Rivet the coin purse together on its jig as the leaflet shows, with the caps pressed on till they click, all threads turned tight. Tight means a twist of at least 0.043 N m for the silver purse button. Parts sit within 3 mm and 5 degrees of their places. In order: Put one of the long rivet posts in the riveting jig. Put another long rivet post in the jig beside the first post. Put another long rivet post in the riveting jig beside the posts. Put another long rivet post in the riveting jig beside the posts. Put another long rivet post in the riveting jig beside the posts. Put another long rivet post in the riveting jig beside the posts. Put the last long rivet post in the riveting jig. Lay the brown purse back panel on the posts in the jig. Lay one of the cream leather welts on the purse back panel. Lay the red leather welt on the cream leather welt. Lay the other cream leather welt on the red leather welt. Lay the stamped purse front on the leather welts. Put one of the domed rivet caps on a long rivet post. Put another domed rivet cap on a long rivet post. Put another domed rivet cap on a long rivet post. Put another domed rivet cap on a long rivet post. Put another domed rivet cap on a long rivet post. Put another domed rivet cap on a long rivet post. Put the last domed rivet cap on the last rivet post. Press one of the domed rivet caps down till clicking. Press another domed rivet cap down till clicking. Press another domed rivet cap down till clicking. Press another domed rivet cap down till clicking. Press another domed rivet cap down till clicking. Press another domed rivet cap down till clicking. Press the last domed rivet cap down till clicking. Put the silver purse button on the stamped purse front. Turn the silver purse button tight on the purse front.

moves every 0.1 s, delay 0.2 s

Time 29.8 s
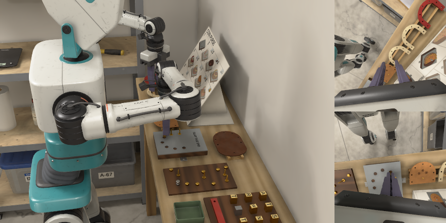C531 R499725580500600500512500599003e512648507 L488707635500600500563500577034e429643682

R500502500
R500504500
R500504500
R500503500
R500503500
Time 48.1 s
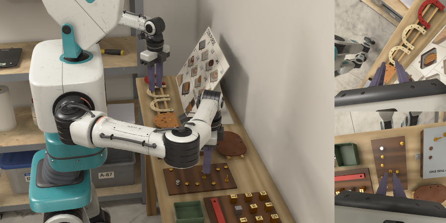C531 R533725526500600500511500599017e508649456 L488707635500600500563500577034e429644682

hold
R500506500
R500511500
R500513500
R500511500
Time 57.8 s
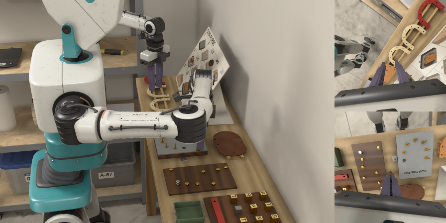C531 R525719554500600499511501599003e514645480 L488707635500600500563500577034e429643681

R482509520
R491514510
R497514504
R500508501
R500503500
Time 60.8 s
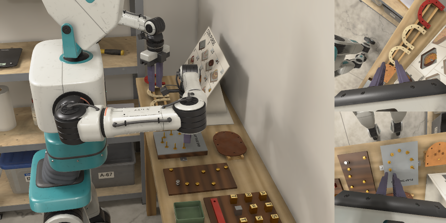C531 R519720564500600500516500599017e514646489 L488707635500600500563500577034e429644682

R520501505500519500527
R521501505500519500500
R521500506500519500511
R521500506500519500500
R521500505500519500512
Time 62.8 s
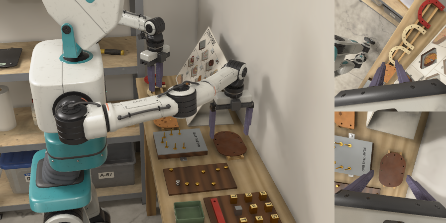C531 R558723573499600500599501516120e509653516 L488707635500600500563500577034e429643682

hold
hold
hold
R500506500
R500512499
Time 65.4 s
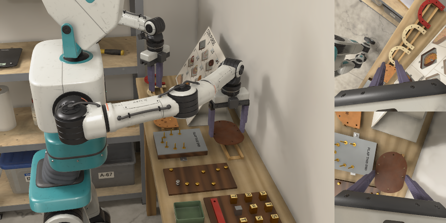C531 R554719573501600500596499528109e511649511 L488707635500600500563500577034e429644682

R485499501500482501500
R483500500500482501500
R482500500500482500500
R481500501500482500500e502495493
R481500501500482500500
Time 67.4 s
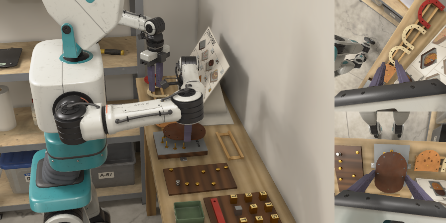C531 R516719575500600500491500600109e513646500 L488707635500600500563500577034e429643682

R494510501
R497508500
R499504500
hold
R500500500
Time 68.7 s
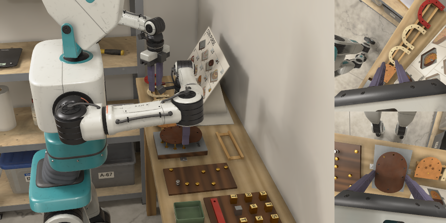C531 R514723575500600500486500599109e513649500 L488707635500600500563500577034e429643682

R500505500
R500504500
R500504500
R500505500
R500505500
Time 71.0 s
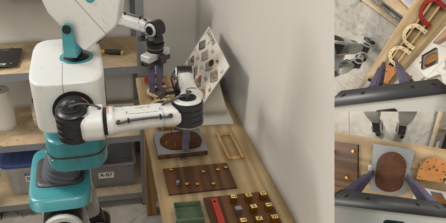C531 R514725575500600500486500599120e513649500 L488712635500600500563500577034e429646682

R498480467500504500469 L500526500
R497490455500505501500e501489457 L501514500
R497497450500506501470e499495451 L501505500
R496500447499506500500e496499449 L500501500
R496501446499506500484e492500448
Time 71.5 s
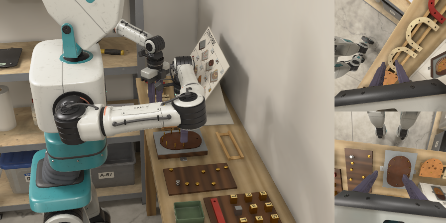C531 R513714559500600501492499600079e513642481 L488726635500600500563500577034e430649682

R496501446499506501500e488501448
R496500447499506501483e484503448
R496500447499506500500e479502447
R496500448500506500488e474501450
R496501453499505501500e474503456
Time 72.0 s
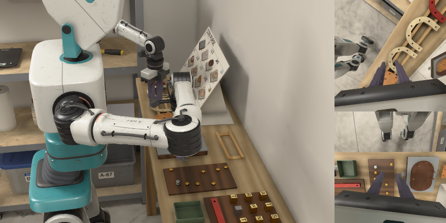C531 R510714530500600501503499600038e505643452 L488726635501600500563500577034e430649682

R497501460499504501496
R498501473499503500500
R499501485
R500501494
R500501498
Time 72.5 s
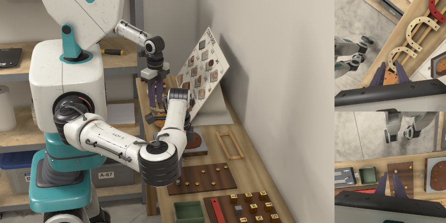C531 R507714509500600501511499599022e493645435 L488726635501600500563500577034e430649682

hold
hold
L500506500500501500500
L500512500
L500514501
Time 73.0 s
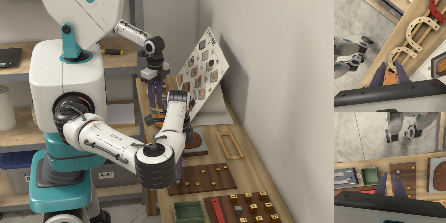C531 R507714508500600500511500599022e493645435 L488727635501600500564500577034e430650682

L500512501
L500507500
hold
hold
L500500500500500500466
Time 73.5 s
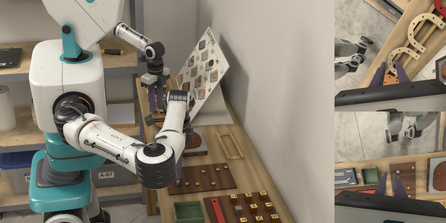C531 R507714508500600500511500599022e493645435 L488732635501600500564500577034e430651682

hold
hold
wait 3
L500499500
L500493500
L500485499
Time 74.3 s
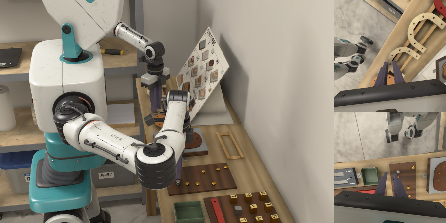C531 R507714508500600500511500599022e493645435 L488732635500600500564500577017e430651682

L501475495e502491499
L502469489e508487497
L504476475e519487495
L507487461
L509495451
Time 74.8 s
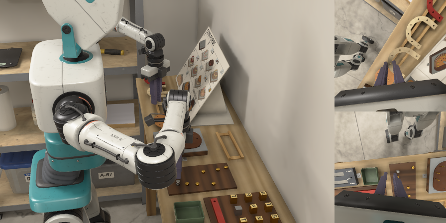C531 R507714508500600500511500599022e493645435 L489720630501600500564499577017e434646681

L510499446
L510501445e549492474
L510500445
L510500446
L510500446
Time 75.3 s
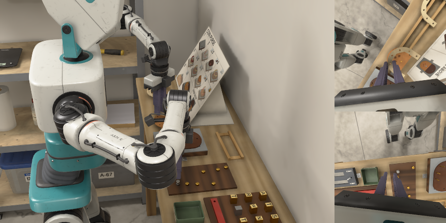C531 R507714508500600500511500599022e493645435 L494719601500600501564499577017e460642667

L510500446e539496459
L510500446e535496457
R500500500 L509500452e528498460
L507501460
L505505475
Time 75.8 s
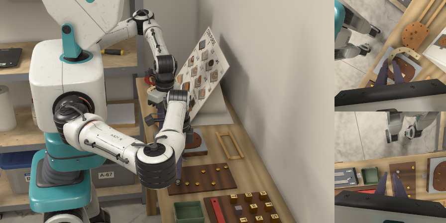C531 R508714508500600500511500599022e493645435 L498719572500600501564499577017e480640644

L503509488
L501508496
L500504499
hold
hold
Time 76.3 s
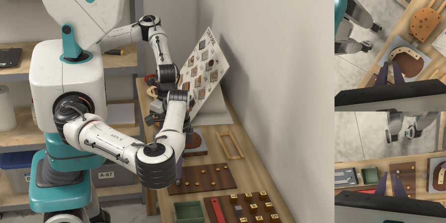C531 R508714508500600500511500599022e493645435 L499722565500600500564500577017e483642638

hold
L500500500
L500500499
L500502499
L500504499
L500505500
L500505500
L500507500
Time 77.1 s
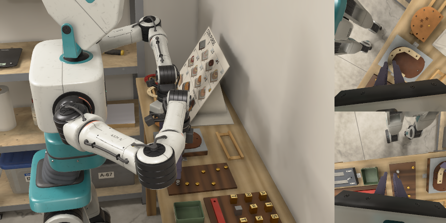C531 R508714508500600500511500599022e493645435 L499723565500600500564500577017e484643637

L500500500
hold
hold
hold
hold
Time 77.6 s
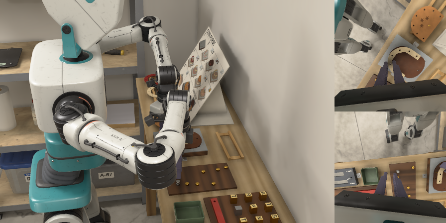C531 R508714508500600500511500599022e493645435 L499723565500600500564500577017e484643637

hold
L499497500
L499494500
L500495500
L501497500
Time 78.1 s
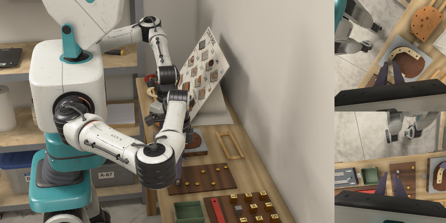C531 R508714508500600500511500599022e493645435 L499722565500600500564500577017e484643637

hold
L500500500
hold
hold
L500500500500501501500
L500502501
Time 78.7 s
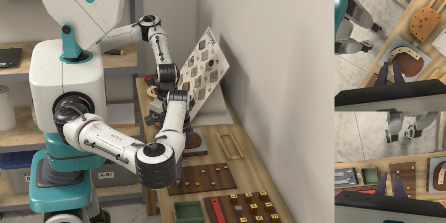C531 R508714508500600500511500599022e493645435 L499721565500600500564500577017e483642637

L500504502
L500505502
L500505500
L500506500
L500506500
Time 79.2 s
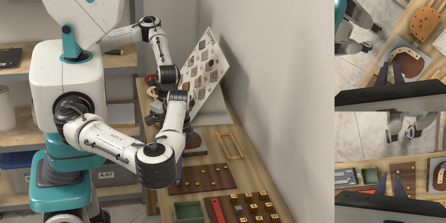C531 R508714508500600500511500599022e493645435 L499723565500600500565500576017e484643638

L500505500
L500505500
L500505500
L500505500
L500505500
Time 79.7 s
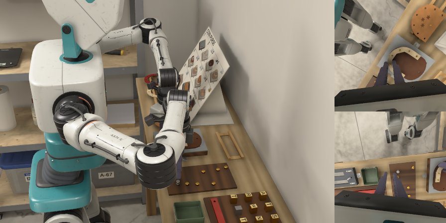C531 R508714508500600500511500599022e493645435 L499726565500600500565500576017e484645638

L500505500
hold
L500501500
hold
hold
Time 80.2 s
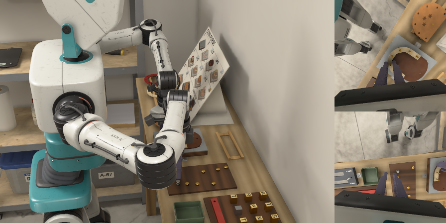C531 R508714508500600500511500599022e493645435 L499728565500600500565500576017e484646637

L500500500500500500512
hold
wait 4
L500497500
L500491500
L499485501
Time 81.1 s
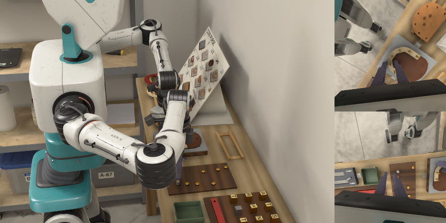C531 R508714508500600500511500599022e493645435 L499727565500600500565500576029e484646637

L499480504
L498482514
L496491527e485494526
L493497539e478497535
L492500546e472499540
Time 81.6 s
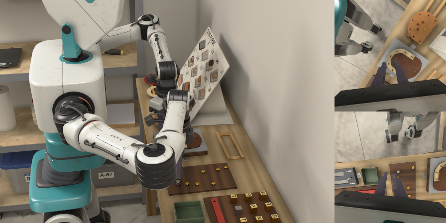C531 R508714508500600500511500599022e493645435 L498720571500600500565500576029e480642644

L491501550e467502541
L491501551e464502538
L491500552e460502536
L491500552e458503532
L491500552e457505528
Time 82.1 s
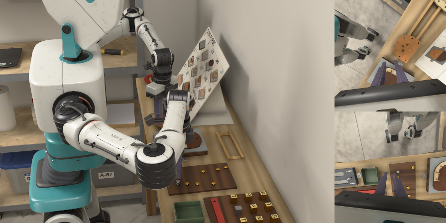C531 R508714508500600500511500599022e493645435 L494719598500600499565501576029e462643666

L491500551500499501500e455505525
L491501551500499501503
L491501551
L491500551
L491500551
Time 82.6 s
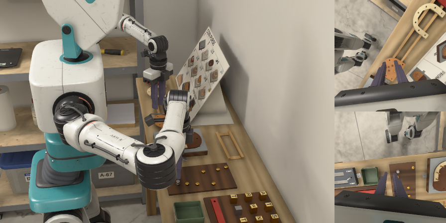C531 R508714508500600500511500599022e493645435 L490720627499600499564501577032e437646680

L491500552
L491500552
L491501552
L491501551
L491500551
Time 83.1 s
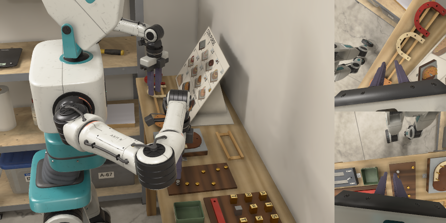C531 R508714508500600500511500599022e493645435 L486720655499600499564501577032e417651684

L491500551
L491500551
L492500551
L492502547
L493505539
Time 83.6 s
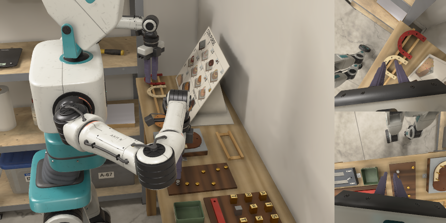C531 R508714508500600500511500599022e493645435 L481720683499600499564502577032e407653683

L496510527502499499500
L498515514
L499514505501500500500
L500507501
L501503500
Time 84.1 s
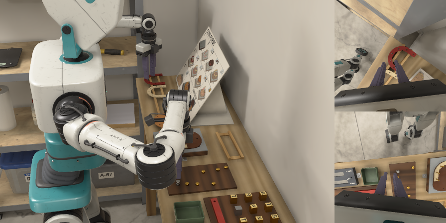C531 R508714508500600500511500599022e493645435 L479725696500600500564500577032e406653683

hold
L500500500
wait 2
L500506500
L499512500
L499513500
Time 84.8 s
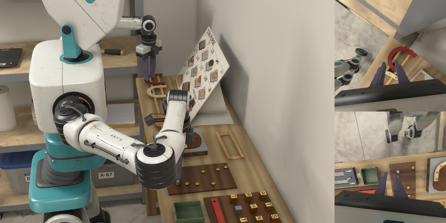C531 R508714508500600500511500599022e493645435 L480726696500600500564500577032e406653683

L500511501
L500507500500501500500
L500503500
hold
L499500500500500500468
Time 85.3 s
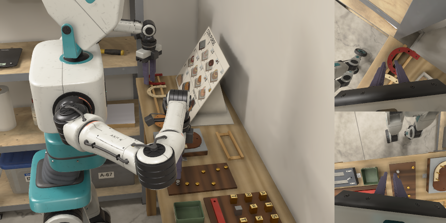C531 R508714508500600500511500599022e493645435 L479732696500600500564500577032e406654683

hold
hold
hold
hold
hold
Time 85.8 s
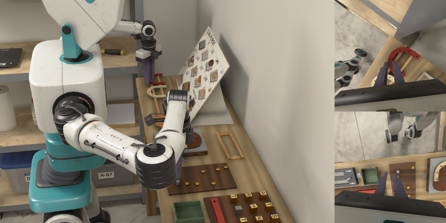C531 R508714508500600500511500599022e493645435 L479732696500600500564500577017e406654683

L501499500
L501493500
L501485499
L501475495
L502469489
L504476474
L507487460
